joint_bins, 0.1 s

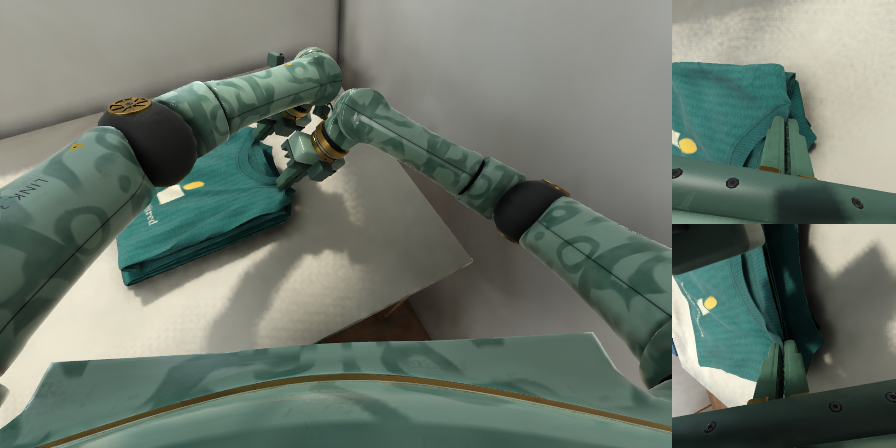R joints 59 13 -61 85 98 -77 55, 484 85 866, -6 69 -72, 33 -67 -67, 4. L joints 83 -4 -92 42 90 -128 -70, 620 146 869, 16 66 -73, 36 -73 -58, 2. Torso joints 294. Base. Camera 147 -3 1310, 46 -2 -89, -5 -100 0

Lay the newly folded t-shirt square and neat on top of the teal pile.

128 128 128 128 128 128 128 5 128 129 128 129 128 128 129 0 128 128 128 128
